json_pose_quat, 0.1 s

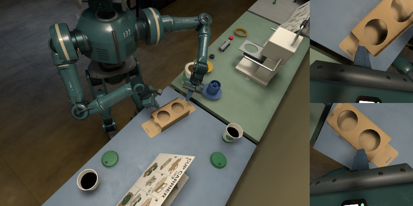R 345 141 900, 22 46 -86, 91 -41 1, 0. L 352 340 879, 19 -27 -94, -68 -73 7, 0. Base. Camera 824 -141 1769, -48 27 -83, 40 92 6
{"right": {"position": [0.345, 0.141, 0.900], "rotation": [0.140, -0.810, -0.523, -0.226], "gripper": 0.000}, "left": {"position": [0.352, 0.340, 0.879], "rotation": [0.092, 0.920, -0.353, 0.141], "gripper": 0.000}, "base": [0.000, 0.000, 0.000]}

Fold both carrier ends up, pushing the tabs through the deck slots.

{"right": {"position": [0.361, 0.119, 0.895], "rotation": [0.103, -0.853, -0.467, -0.208]}, "left": {"position": [0.349, 0.357, 0.875], "rotation": [0.066, 0.946, -0.294, 0.118]}}
